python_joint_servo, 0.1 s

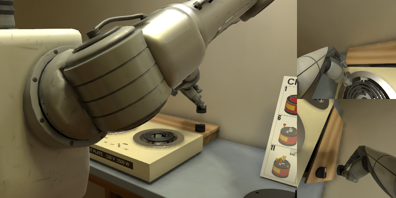R joints 111 30 -111 79 -117 34 -153, 756 32 137, 54 -32 -78, 51 86 1, 0, tips 17 38 133, 18 60 135, 7 49 68, -11 46 60. L joints 44 64 -38 124 45 -95 88, 634 323 130, 3 -13 -99, -87 -50 4, 6, tips 17 -34 122, 19 -67 123, 7 -47 80, -11 -43 71. Torso joints 635. Base. Camera -159 -488 412, 75 62 -23, 64 -77 -2
right.servo_j([1.934, 0.519, -1.931, 1.381, -2.046, 0.598, -2.664])
right.gripper.move(0.000)
right.move_thumb(0.017, 0.038, 0.133)
right.move_index(0.018, 0.060, 0.135)
right.move_middle(0.007, 0.049, 0.068)
right.move_ring(-0.011, 0.046, 0.060)
left.servo_j([0.769, 1.113, -0.661, 2.157, 0.786, -1.663, 1.540])
left.gripper.move(0.006)
left.move_thumb(0.017, -0.034, 0.122)
left.move_index(0.019, -0.067, 0.123)
left.move_middle(0.007, -0.047, 0.080)
left.move_ring(-0.011, -0.043, 0.071)
torso.move(0.635)
base.move(0.000, 0.000, 0.000)

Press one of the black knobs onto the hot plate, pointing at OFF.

right.servo_j([1.986, 0.573, -1.891, 1.599, -2.160, 0.642, -2.552])
right.move_thumb(0.021, 0.074, 0.116)
right.move_index(0.025, 0.026, 0.116)
right.move_middle(0.007, 0.048, 0.068)
left.move_thumb(0.017, -0.035, 0.123)
